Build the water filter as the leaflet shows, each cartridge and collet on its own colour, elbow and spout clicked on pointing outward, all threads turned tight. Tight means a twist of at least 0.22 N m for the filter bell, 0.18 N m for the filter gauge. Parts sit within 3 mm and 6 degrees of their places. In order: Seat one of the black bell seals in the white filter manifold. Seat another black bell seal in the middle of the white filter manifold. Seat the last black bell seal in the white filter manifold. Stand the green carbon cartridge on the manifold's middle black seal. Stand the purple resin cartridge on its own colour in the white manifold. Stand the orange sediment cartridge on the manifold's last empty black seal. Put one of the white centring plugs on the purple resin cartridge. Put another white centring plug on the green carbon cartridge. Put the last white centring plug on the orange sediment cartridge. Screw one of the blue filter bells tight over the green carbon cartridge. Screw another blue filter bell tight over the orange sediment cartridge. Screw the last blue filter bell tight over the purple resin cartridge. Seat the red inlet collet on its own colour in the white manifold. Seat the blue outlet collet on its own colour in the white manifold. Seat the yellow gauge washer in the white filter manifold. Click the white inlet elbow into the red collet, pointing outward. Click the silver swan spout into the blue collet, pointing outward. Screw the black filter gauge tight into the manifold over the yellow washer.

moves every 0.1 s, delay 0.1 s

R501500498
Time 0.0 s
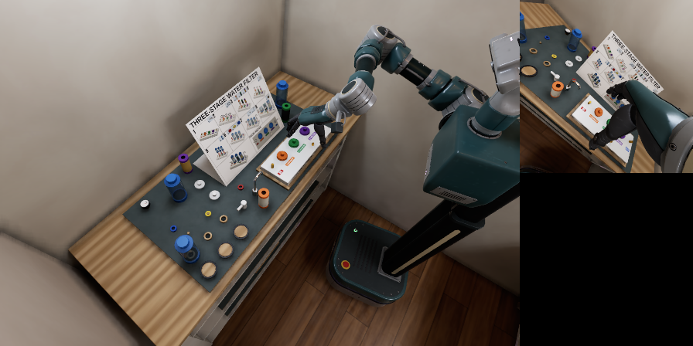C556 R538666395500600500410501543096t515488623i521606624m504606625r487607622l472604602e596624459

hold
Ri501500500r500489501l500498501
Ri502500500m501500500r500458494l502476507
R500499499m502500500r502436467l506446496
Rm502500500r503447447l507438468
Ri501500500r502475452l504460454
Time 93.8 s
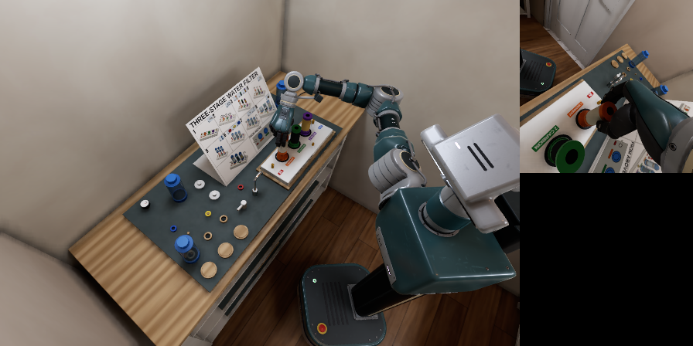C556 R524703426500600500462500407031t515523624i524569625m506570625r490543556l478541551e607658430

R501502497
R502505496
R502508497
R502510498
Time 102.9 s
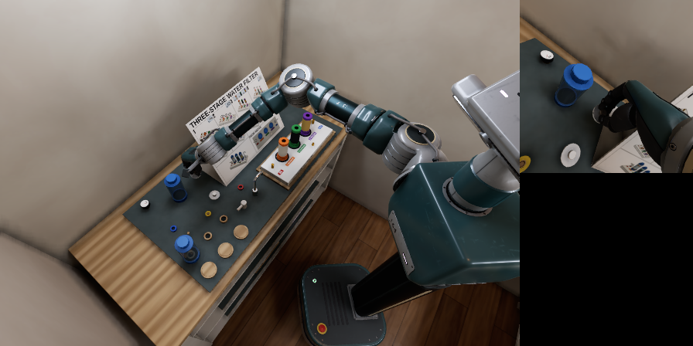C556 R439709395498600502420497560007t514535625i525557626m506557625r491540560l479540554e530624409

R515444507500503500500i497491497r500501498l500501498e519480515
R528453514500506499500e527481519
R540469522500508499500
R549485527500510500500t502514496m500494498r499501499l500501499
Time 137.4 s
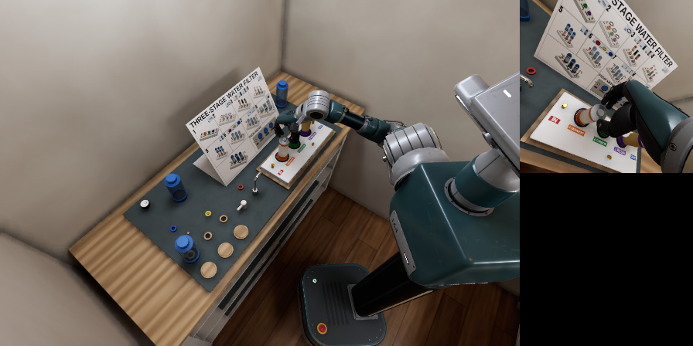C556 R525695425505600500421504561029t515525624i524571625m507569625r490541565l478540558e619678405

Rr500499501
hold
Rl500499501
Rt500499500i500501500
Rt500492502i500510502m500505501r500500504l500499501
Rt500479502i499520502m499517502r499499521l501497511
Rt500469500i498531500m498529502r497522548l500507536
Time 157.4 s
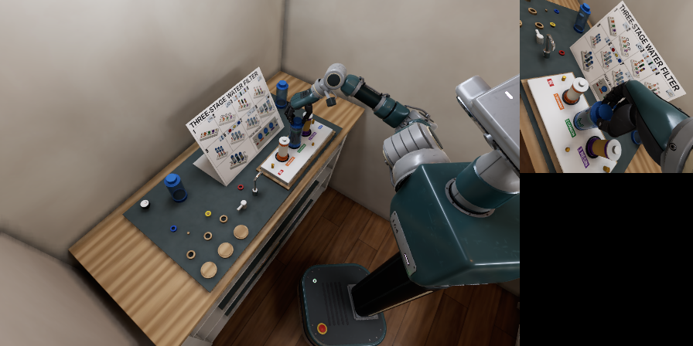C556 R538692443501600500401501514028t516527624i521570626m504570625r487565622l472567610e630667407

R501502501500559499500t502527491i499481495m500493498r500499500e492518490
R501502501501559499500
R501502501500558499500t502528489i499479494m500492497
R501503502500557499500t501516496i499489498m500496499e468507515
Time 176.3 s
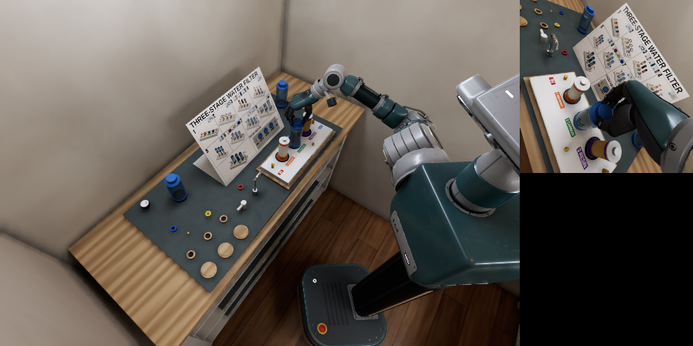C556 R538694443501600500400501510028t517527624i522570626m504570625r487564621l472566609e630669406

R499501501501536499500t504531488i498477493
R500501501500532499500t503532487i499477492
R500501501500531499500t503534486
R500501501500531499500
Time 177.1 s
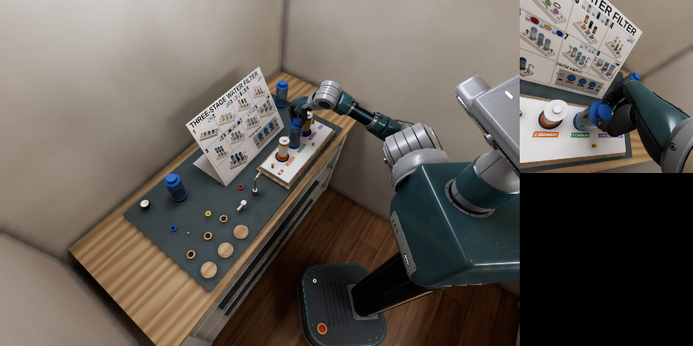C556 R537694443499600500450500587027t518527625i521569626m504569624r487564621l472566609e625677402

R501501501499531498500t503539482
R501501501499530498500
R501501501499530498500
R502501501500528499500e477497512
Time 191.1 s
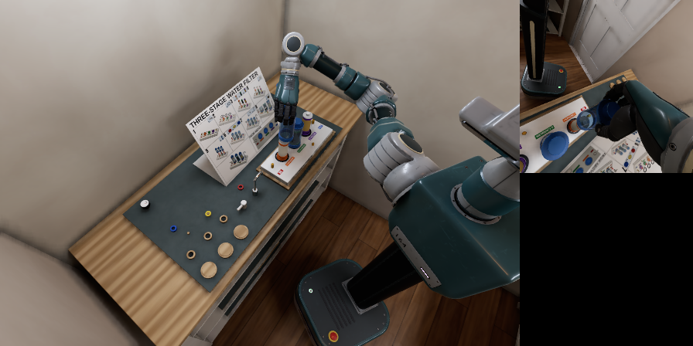C556 R526668425500600500488500401050t514516624i522580625m504582626r487575622l472588610e594647419

Rt502522496i499487498
hold
R500500498
hold
hold
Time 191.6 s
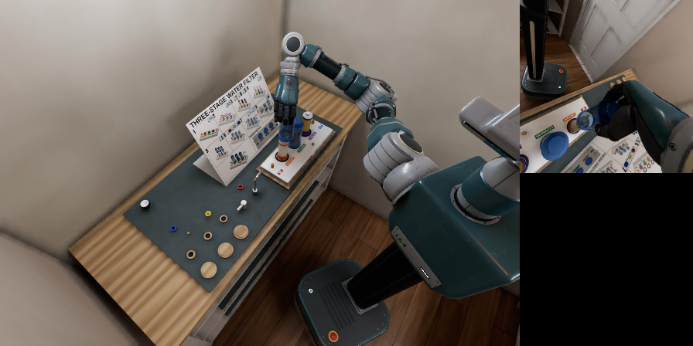C556 R526668425500600500488500401050t515516624i522580625m504581626r487575622l472588610e594647419

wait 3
R498499498
hold
R498499498
hold
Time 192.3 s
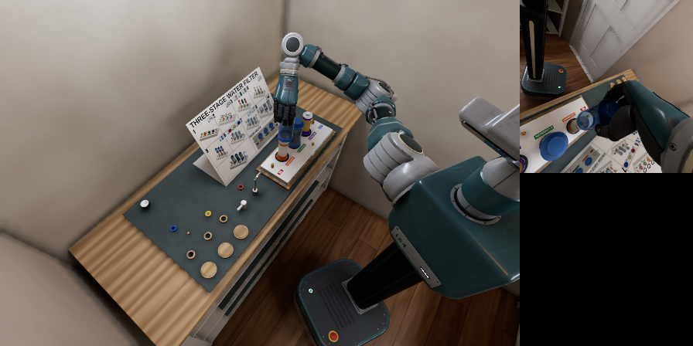C556 R525669425500600500488500401050t515515624i522580625m504581626r487575622l472588610e594647419

hold
R500500498
hold
Re500495500
Re500491500
Re501489499
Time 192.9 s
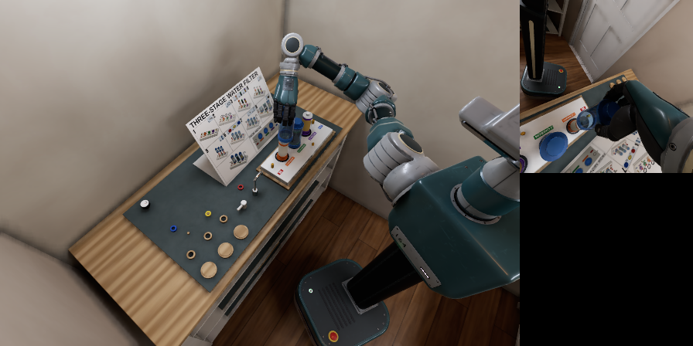C556 R525669424500600500488500401050t515515624i522580625m504581626r487575622l472588610e594647419

Re501489498
Re501487498
R499500499e501486498
Re500485498
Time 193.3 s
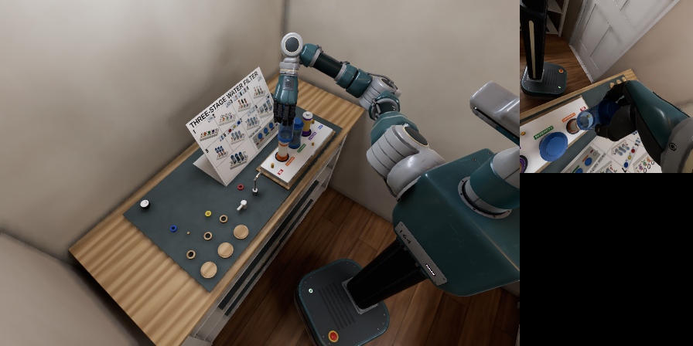C556 R525669424500600500488500401050t515515624i522580625m504581626r487575622l472588610e595642418

Re500484498
Re501484498
R500500498e500486498
Re500486498
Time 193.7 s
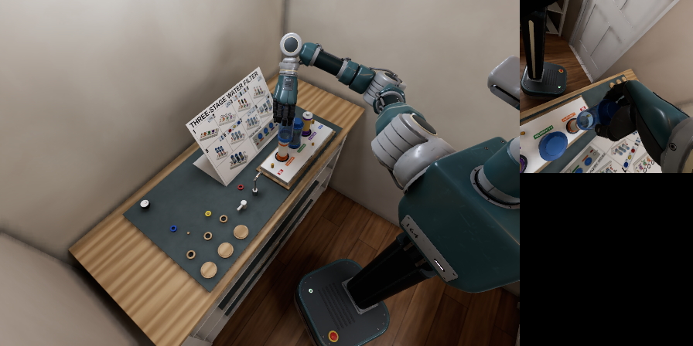C556 R525669425500600500488500401050t515515624i522580625m504581626r487575622l472588610e596636417

Rt503523496m500491498e499486498
Re499485498
Re498485498
Re498484498
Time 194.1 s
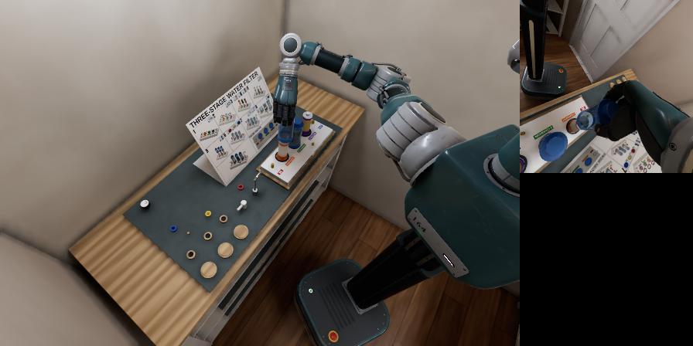C556 R525669425500600500488500401050t516515624i521580625m504581625r487575622l472588610e597631416

R500498498e498485498
Re498488499
Re498492500
R500499499
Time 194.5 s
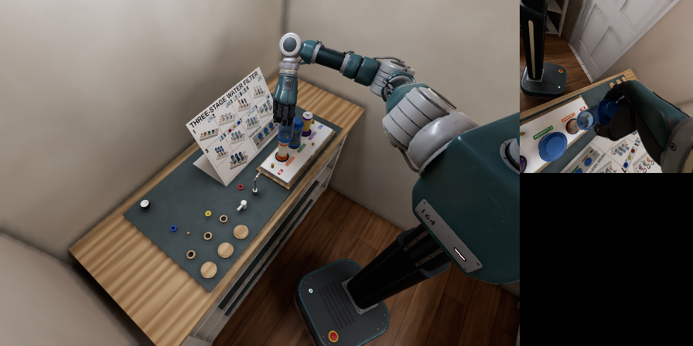C556 R525669424500600500488500401050t516515624i521580625m504581625r487575622l472588610e597625415

Rt500523495e497497501
hold
hold
hold
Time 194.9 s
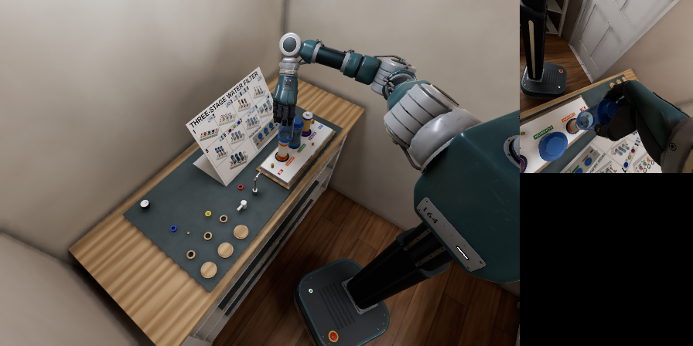C556 R525669425500600500488500401050t515516624i521580625m504581625r487575622l472588610e597624415

R500499498500508500500
R500499498500517500500
R500499497500526500500e514518486
R500498496500531500500e515525481
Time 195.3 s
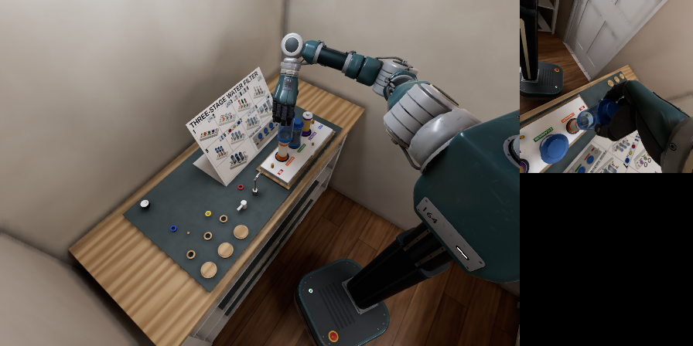C556 R525669425500600500478500403050t515516624i521580625m504581625r487575622l472588610e599625414

R500499496500533500500e518524479
R500499497500533500500e515524478
R500499497500527500500e509524479
R500499497500520500500
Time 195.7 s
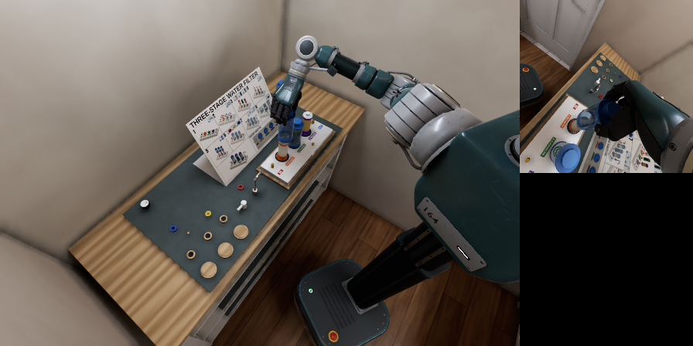C556 R525669424500600500434500425050t515516624i521580625m504581625r487575622l472588610e608637403

R499499498500511500500
hold
hold
hold
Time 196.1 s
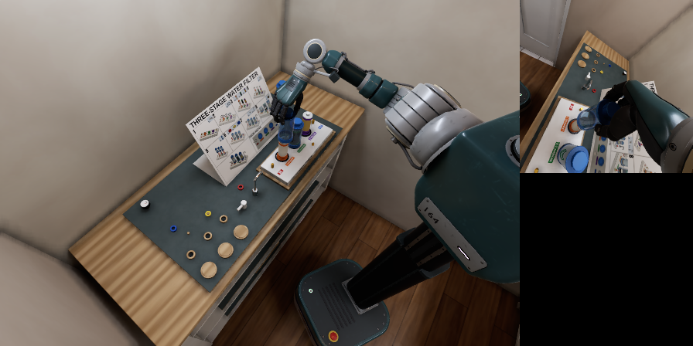C556 R525668423500600500424500434050t515516624i521580625m504581625r487575622l472588610e609639401

hold
R499504502
R498510505
R498521504
R499529501
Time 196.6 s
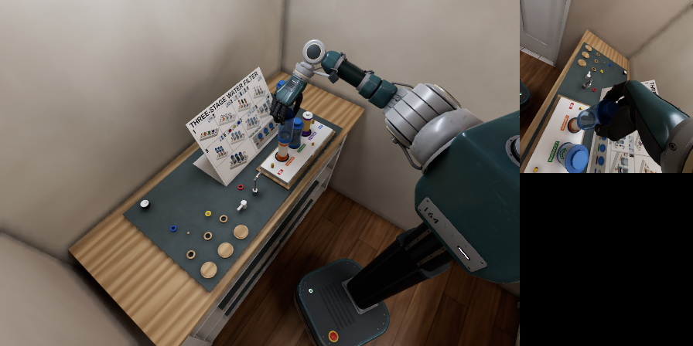C556 R525670425500600500425500434050t515516624i521580625m504581625r487575622l472588610e608640401

R499535499
R500537498501500500500
R499538498
R499536498
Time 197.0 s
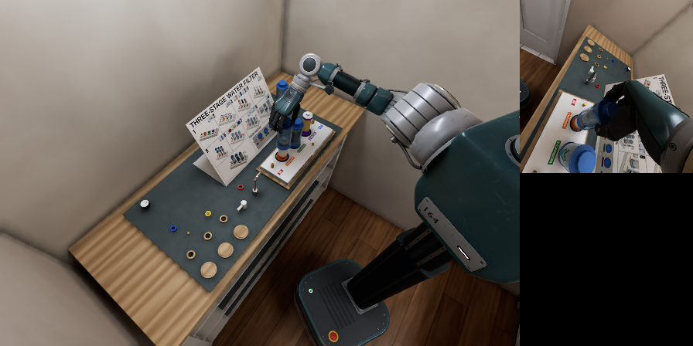C556 R525684425500600500425500434050t515516624i521580625m504581625r487575622l472588610e607643398

R499528499
R500519499
R500509498
R500503498
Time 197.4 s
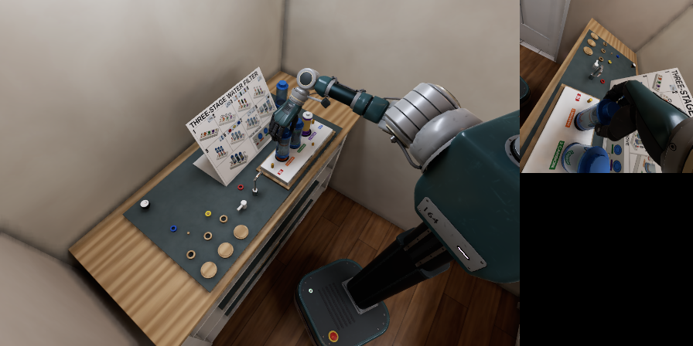C556 R524696426500600500425500434050t515516624i521580625m504581625r487575622l472588610e606647396

hold
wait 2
R500501499
R501503499t500523495
R501504498
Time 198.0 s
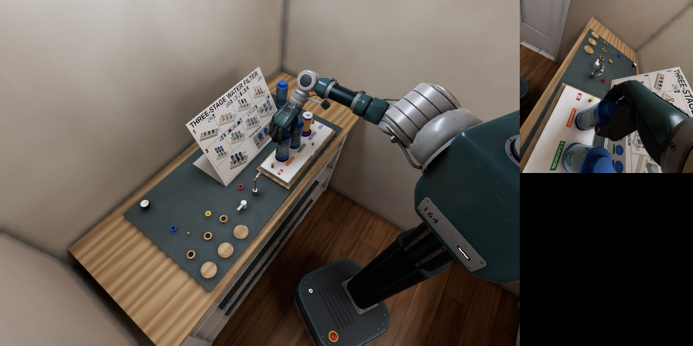C556 R525697425500600501425500434050t515516624i521580625m504581625r487575622l472588610e606647395

R500503498
Ri499486498r501497499
R500501499
hold
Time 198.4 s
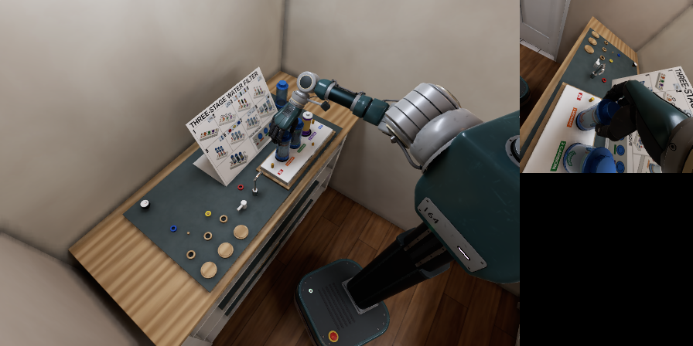C556 R525698425500600501425500434050t514516624i521580625m504582625r487575621l472588610e606648395

hold
R500499499
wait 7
R500500499t502527494i499484498m501489498r500498500
R500501499500503500500t503539488i499477496m501486497r500496500
R500501499500520500500t504541486i499476495m500485496
R500501499500540500500t504542486i499475495m500484496r500495499l500501500
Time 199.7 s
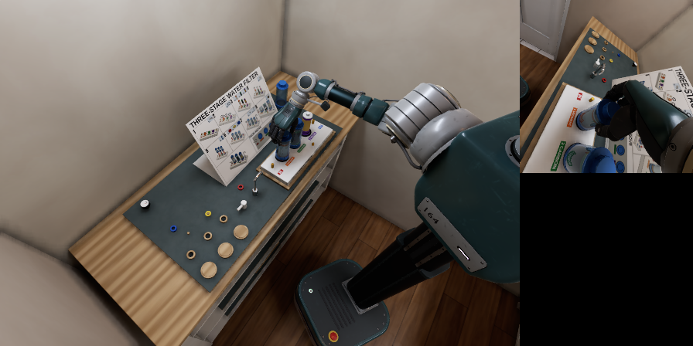C556 R525698425500600501424500435049t514516624i521580625m505582625r487574621l472588610e606648395

R499501498500552500500r500495499
R499501499500554500500e513524456
R499502500500554500500
R499502500500555500500l500499500e491530450
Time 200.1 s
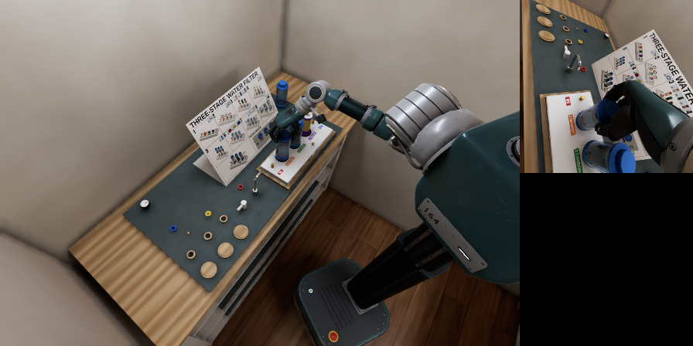C556 R524698425500600501401500489049t515517624i522580625m504582625r487574621l472589609e613655381

R499502500500555500500
R499502501500555500500
R499502501500554500500t502541485l500498500e453531449
R500502501500555499500e450525459
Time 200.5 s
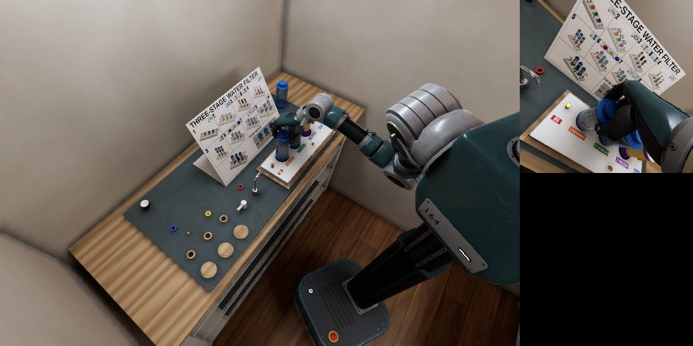C556 R523698425500600500419499559049t516517624i522580625m504581625r487573621l472588609e607666361

R500502502500555499500e449517470
R501502502500555499500
R502502502500554500500t501542486r501498500l500498500
R502503502499554499500e435503484
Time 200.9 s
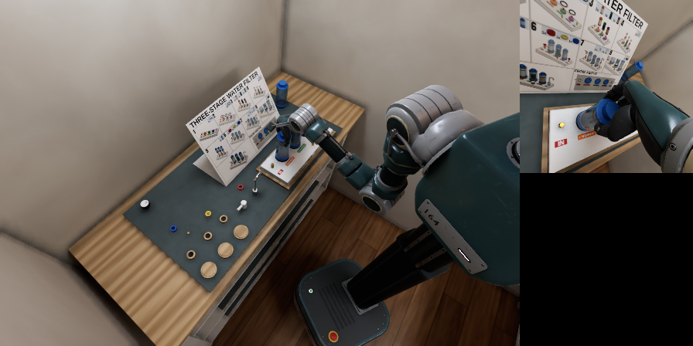C556 R523698426499600500480499598049t516516624i522579626m504580625r487572621l472586609e587674347

R503503502499554499500
R503503502499555499500t500533491i499482497m500489498e431492495
R504503501499555499500t500512498i500494499m500496499r500499500
R504503500499551499500t501500500i500501500m500501500r500501500l500501500
